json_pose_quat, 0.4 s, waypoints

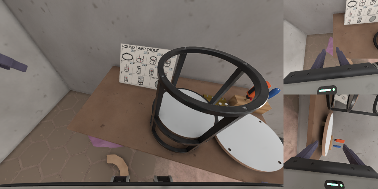R 149 -544 688, 99 -12 -11, 11 -1 99, 108. L 445 422 1034, 50 0 -87, -13 -99 -8, 45. Base. Head 0 50. Camera 147 0 1243, 64 0 -77, 0 -100 0
{"right": {"position": [0.149, -0.544, 0.688], "rotation": [0.500, 0.557, 0.493, 0.443], "gripper": 0.108}, "left": {"position": [0.445, 0.422, 1.034], "rotation": [0.020, -0.964, 0.073, -0.257], "gripper": 0.045}, "base": [0.000, 0.000, 0.000], "head": [-0.001, 0.872]}

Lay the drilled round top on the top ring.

{"right": {"position": [0.159, -0.546, 0.682], "rotation": [0.500, 0.558, 0.493, 0.442]}, "left": {"rotation": [0.017, -0.963, 0.075, -0.257]}, "base": [0.000, 0.000, -0.001]}
